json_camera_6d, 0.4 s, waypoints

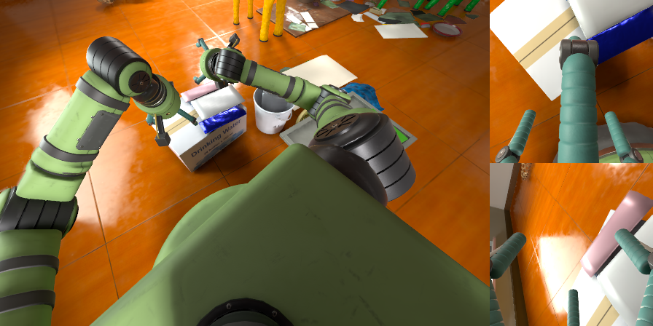R -140 -344 576, -46 -47 75, 86 -3 51, 102. L -196 -142 485, -2 2 100, 84 -54 3, 102. Head -43 64. Camera 681, 0 -44 -90
{"right": {"position": [-0.140, -0.344, 0.576], "rotation": [0.214, -0.883, -0.418, 0.862, -0.031, 0.507], "gripper": 0.102}, "left": {"position": [-0.196, -0.142, 0.485], "rotation": [-0.541, -0.841, 0.002, 0.840, -0.541, 0.031], "gripper": 0.102}, "head": [-0.754, 1.114]}

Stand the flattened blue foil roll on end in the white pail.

{"right": {"position": [-0.140, -0.340, 0.583], "rotation": [0.215, -0.883, -0.418, 0.862, -0.030, 0.506], "gripper": 0.102}, "left": {"position": [-0.196, -0.139, 0.491], "rotation": [-0.541, -0.841, 0.003, 0.841, -0.541, 0.030], "gripper": 0.102}, "head": [-0.754, 1.114]}
